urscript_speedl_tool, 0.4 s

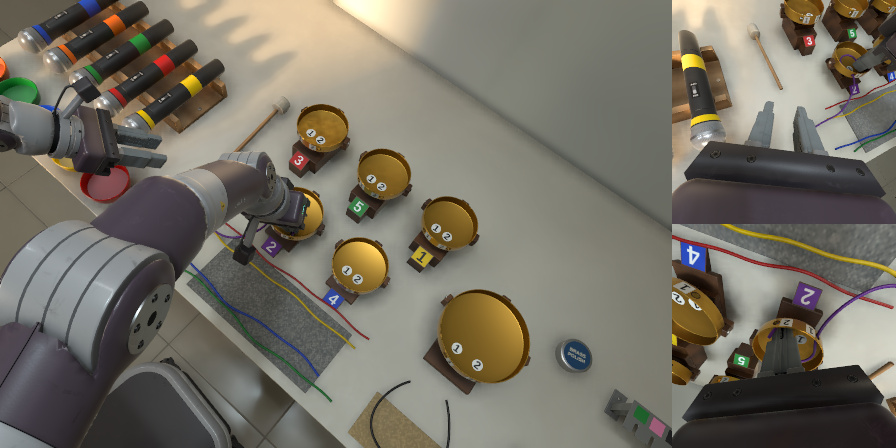R -12 695 301, 26 96 14, -95 22 23, 3. L -251 640 402, 71 65 27, 36 -1 -93, 30. Camera 749, 9 91 40, 100 -10 0

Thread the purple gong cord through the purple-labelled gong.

speedl(in_tool([-0.044, 0.005, -0.001, 0.00, 0.00, 0.00]), a=5) # right
rq_move(255) # right
speedl(in_tool([0.000, 0.000, 0.000, 0.00, 0.00, 0.00]), a=5) # left
rq_move(174) # left
